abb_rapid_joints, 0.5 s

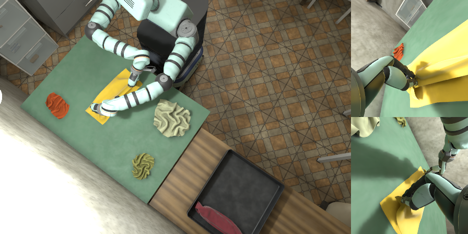R joints 128 19 -77 91 109 -127 135, 537 116 41, 1 -20 -98, 100 5 0, 0, tips 14 26 103, 17 33 102, 4 35 104. L joints 115 41 -71 48 136 -72 -29, 764 55 36, 11 -5 -99, -29 95 -8, 0, tips 13 -28 104, 18 -40 105, 3 -39 106. Torso joints 38. Base. Camera 798 600 1245, -20 -15 -97, -57 82 -1
T_ROB_R: MoveAbsJ [128.3,18.5,-76.7,91.1,109.3,-126.9,135.3], vmax, fine, tool0;
T_ROB_R: g_MoveTo 0.0;
T_ROB_R: Set_thumb [13.6,26.2,103.0];
T_ROB_R: Set_index [16.9,32.8,101.8];
T_ROB_R: Set_middle [4.1,34.6,103.7];
T_ROB_L: MoveAbsJ [114.6,40.9,-71.4,47.8,135.8,-71.6,-28.7], vmax, fine, tool0;
T_ROB_L: g_MoveTo 0.0;
T_ROB_L: Set_thumb [13.3,-28.0,104.5];
T_ROB_L: Set_index [18.0,-39.9,104.8];
T_ROB_L: Set_middle [2.9,-39.4,105.8];
Set_torso [38.2];
Set_base [0.0,0.0,0.0];

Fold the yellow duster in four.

T_ROB_R: MoveAbsJ [127.1,16.1,-77.2,89.4,107.9,-127.5,135.7], vmax, fine, tool0;
T_ROB_R: Set_thumb [16.5,53.6,90.1];
T_ROB_R: Set_index [14.4,17.6,91.6];
T_ROB_R: Set_middle [4.4,26.7,98.3];
T_ROB_L: MoveAbsJ [113.0,41.7,-70.7,48.3,135.8,-71.0,-30.2], vmax, fine, tool0;
T_ROB_L: Set_thumb [17.1,-63.5,85.8];
T_ROB_L: Set_index [14.3,-17.6,91.6];
T_ROB_L: Set_middle [5.0,-26.9,98.1];
Set_base [0.0,-0.2,0.0];
